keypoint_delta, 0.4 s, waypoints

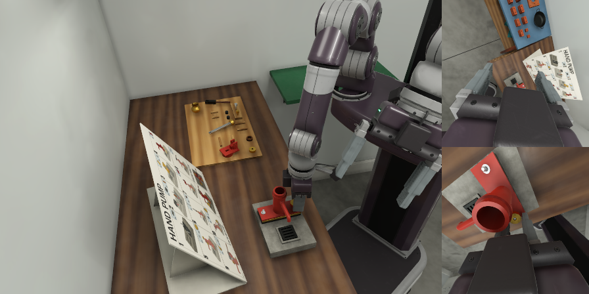R 156 752 607, 0 100 0, 10 0 100, 29. L 210 412 363, -43 86 -28, -86 -30 41, 94. Base. Camera 815, -5 66 75, 100 8 0

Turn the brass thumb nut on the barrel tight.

R498499506537501511466501489 L500500500500500500500500500 B500500500
